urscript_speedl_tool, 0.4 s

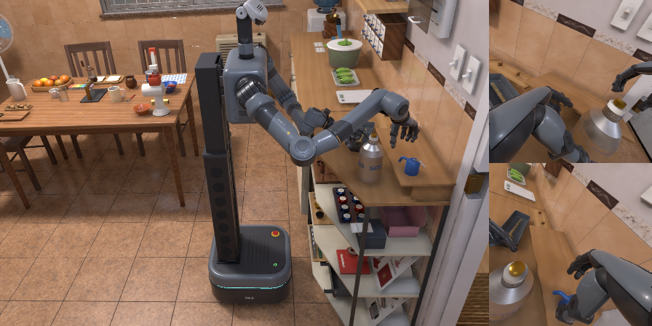R 548 819 1311, -1 100 1, 77 0 64, 61, tips 16 8 123, 27 85 124, 6 86 124, -16 86 121. L 429 895 1440, 44 49 -75, -86 -1 -51, 58, tips 17 4 124, 28 -96 125, 6 -44 74, -13 -40 66. Base. Camera 1036, -4 56 83, 100 6 0

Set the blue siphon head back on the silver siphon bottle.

speedl(in_tool([-0.133, 0.027, 0.060, 0.00, 0.00, -0.04]), a=5) # right
rq_move(92) # right
set_thumb([0.000, 0.000, 0.000]) # right
set_index([0.000, 0.000, 0.000]) # right
set_middle([0.000, 0.000, 0.000]) # right
set_ring([0.000, 0.000, 0.000]) # right
speedl(in_tool([0.000, 0.000, 0.000, 0.00, 0.00, 0.00]), a=5) # left
rq_move(102) # left
set_thumb([0.000, 0.000, 0.000]) # left
set_index([0.000, 0.000, 0.000]) # left
set_middle([0.000, 0.000, 0.000]) # left
set_ring([0.000, 0.000, 0.000]) # left
set_base([0.000, 0.000, 0.000])
